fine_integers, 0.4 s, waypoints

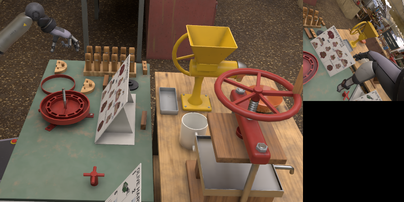R 428 -420 474, 0 0 -100, 100 0 0, 81, tips 13 -11 103, 20 89 104, 5 90 105, -9 33 55. Base. Camera 360 -1771 1225, 26 75 -60, 96 -28 6
42751,-41993,47384,-22200,-22205,-12,8060,1262,-1062,10321,1982,8889,10432,523,8960,10529,-864,3335,5542,0,0,0

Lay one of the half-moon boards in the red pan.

42781,-42027,47367,-22201,-22206,-42,8060,1251,-1032,10330,1990,8895,10429,479,8961,10529,-864,3335,5531,5045,8430,-58
